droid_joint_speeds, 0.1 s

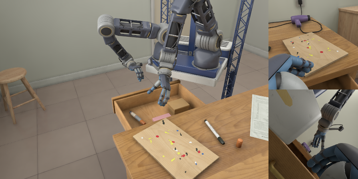R joints 46 71 -27 137 -114 -97 -32, 380 -214 103, 42 57 -71, 42 57 71, 33, tips 12 17 104, 17 62 105, 3 62 105, -11 62 102. L joints -12 32 15 139 49 -51 42, 655 22 201, 57 -37 -73, -52 -85 2, 81, tips 13 10 103, 18 -89 104, 3 -89 105, -11 -90 102. Torso joints 496. Camera 1370 384 755, -71 -47 -53, -52 85 -6

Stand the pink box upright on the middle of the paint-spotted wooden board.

[0.00, 0.00, 0.00, 0.00, 0.00, 0.00, 0.00, 0.59, 0.000, 0.000, 0.000, 0.000, 0.000, 0.000, 0.000, 0.000, 0.000, 0.000, 0.000, 0.000, -0.05, 0.57, -0.07, -0.07, -0.32, -0.14, -0.01, 0.00, 0.000, 0.000, 0.000, 0.000, 0.000, 0.000, 0.000, 0.000, 0.000, 0.000, 0.000, 0.000, 0.000]
